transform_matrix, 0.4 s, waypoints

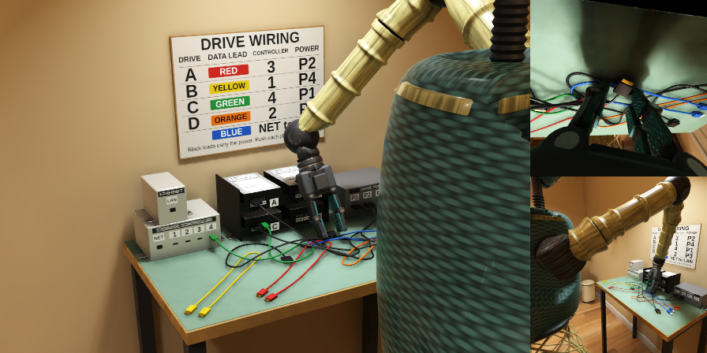R 647 -167 35, -42 -6 -90, -25 -95 18, 38. Base. Camera -493 692 619, 82 -49 -30, -52 -85 -3
matrix: 0.871 -0.253 -0.421 0.647 -0.306 -0.950 -0.062 -0.167 -0.385 0.183 -0.905 0.035; gripper: 0.038
base: 0.000 0.000 0.000

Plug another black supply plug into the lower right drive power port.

matrix: 0.871 -0.253 -0.422 0.646 -0.307 -0.950 -0.064 -0.167 -0.385 0.185 -0.904 0.035; gripper: 0.015
